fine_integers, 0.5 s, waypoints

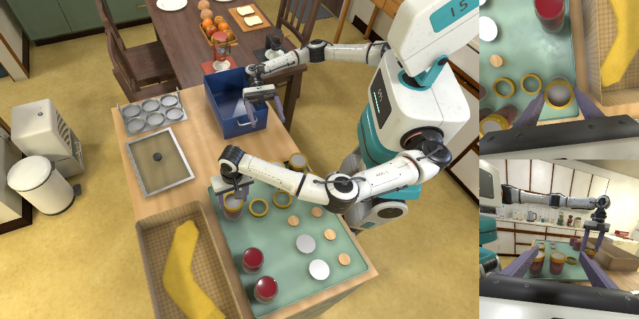R 505 -10 183, -29 95 -8, 96 29 0, 104. L 613 302 105, 0 0 -100, 90 44 0, 73. Base. Camera 553 795 1068, 4 -57 -82, -100 -8 0
50532,-1048,18267,-10381,-14051,-9553,10436,61254,30182,10463,-16586,-26648,17,7288,0,0,0

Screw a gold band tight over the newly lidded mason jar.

50532,-1053,18265,-10381,-14050,-9554,10436,61370,30189,9725,-27114,-15821,10,6694,0,1,-3
